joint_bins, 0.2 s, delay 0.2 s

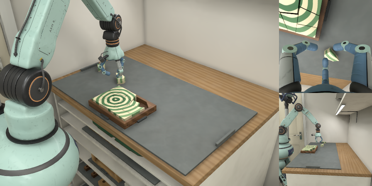R joints -19 28 107 -4 41 -55, 451 149 964, -1 -2 -100, 23 97 -2, 45, tips 0 -31 133, 27 15 133, -27 15 132. Torso joints 313. Base. Camera -273 -810 1592, 57 63 -52, 73 -68 -3

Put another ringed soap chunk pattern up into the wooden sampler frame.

112 145 95 127 143 117 81 128 128 128 128 128 128 128 128 128 128 128 128 128
